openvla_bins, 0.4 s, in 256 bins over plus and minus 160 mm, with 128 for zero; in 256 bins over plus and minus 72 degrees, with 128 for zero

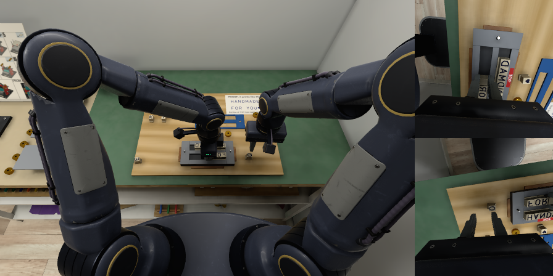R 172 33 687, 1 54 84, -100 -4 3, 33. L 4 57 708, 0 53 85, 0 -85 53, 17. Base. Head 0 58. Camera 1497, 0 -54 -84

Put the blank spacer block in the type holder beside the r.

128 128 128 128 128 128 76 130 129 129 128 128 128 69 128 128 128 128 128
